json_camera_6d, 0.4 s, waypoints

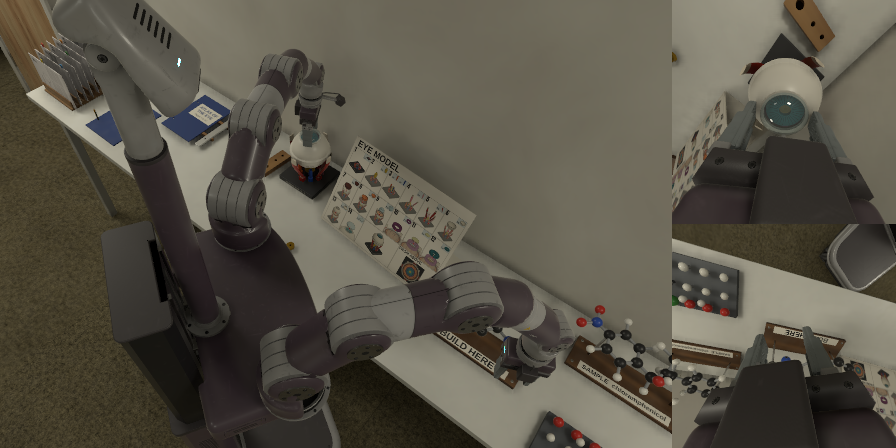R 384 327 1079, -3 60 80, -97 -21 12, 52. L -80 -283 1557, -5 61 79, 16 -77 61, 76. Base. Camera 1275, 4 -60 -80
{"right": {"position": [0.384, 0.327, 1.079], "rotation": [-0.241, 0.773, -0.586, -0.970, -0.212, 0.119], "gripper": 0.052}, "left": {"position": [-0.080, -0.283, 1.557], "rotation": [-0.985, -0.159, 0.064, 0.164, -0.773, 0.612], "gripper": 0.076}, "base": [0.000, 0.000, 0.000]}

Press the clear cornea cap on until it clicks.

{"right": {"position": [0.384, 0.327, 1.079], "rotation": [-0.241, 0.773, -0.586, -0.970, -0.212, 0.119], "gripper": 0.052}, "left": {"position": [-0.080, -0.299, 1.538], "rotation": [-0.985, -0.159, 0.063, 0.164, -0.773, 0.612], "gripper": 0.076}, "base": [0.000, 0.000, 0.000]}
